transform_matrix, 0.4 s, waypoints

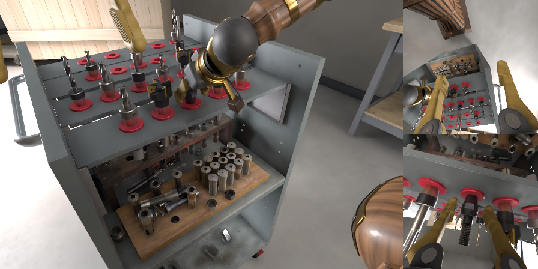R 585 -58 384, 70 -3 -72, 5 100 0, 52. L 392 184 584, -3 0 -100, 0 100 0, 100. Camera 152 210 654, 65 -44 -62, -57 -82 -2
right matrix: -0.716 0.052 0.696 0.585 0.039 0.999 -0.034 -0.058 -0.697 0.002 -0.717 0.384; gripper: 0.052
left matrix: -1.000 0.001 -0.026 0.392 0.001 1.000 0.004 0.184 0.026 0.004 -1.000 0.584; gripper: 0.100

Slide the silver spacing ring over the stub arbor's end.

right matrix: -0.813 0.050 0.580 0.494 0.043 0.999 -0.026 -0.054 -0.580 0.003 -0.814 0.382; gripper: 0.049
left matrix: -1.000 0.001 -0.024 0.392 0.001 1.000 0.004 0.184 0.024 0.004 -1.000 0.584
